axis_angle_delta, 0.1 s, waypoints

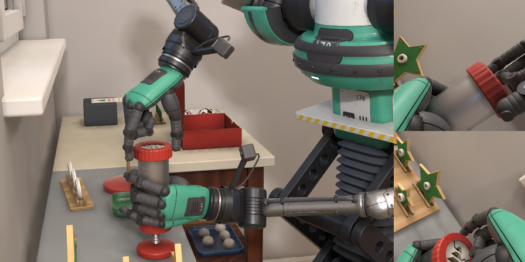R 487 -37 188, -1 0 -100, 100 2 -1, 51, tips 15 2 124, 15 92 125, 6 43 74, -10 41 66, -21 39 60. L 513 -70 128, 54 -82 19, -82 -56 -10, 6, tips 22 -26 126, 25 -56 122, 6 -37 103, -10 -35 100, -28 -75 110. Camera 967 813 453, -54 -81 -24, -83 56 -1

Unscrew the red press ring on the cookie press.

right position: 0.0 0.1 0.0; rotation: -0.02 -0.01 -1.00 39.2; gripper: 5.1; thumb: 0.0 0.0 0.0; index: 0.0 0.0 0.0; middle: 0.0 0.0 0.0; ring: 0.0 0.0 0.0; little: 0.0 0.0 0.0
left position: 0.0 0.1 0.1; rotation: 0.76 0.64 -0.05 0.3; gripper: 0.0; thumb: 0.0 -1.6 -0.3; index: -0.3 0.9 -0.3; middle: 0.1 0.6 -0.9; ring: 0.1 0.7 -0.8; little: 0.0 0.0 0.0
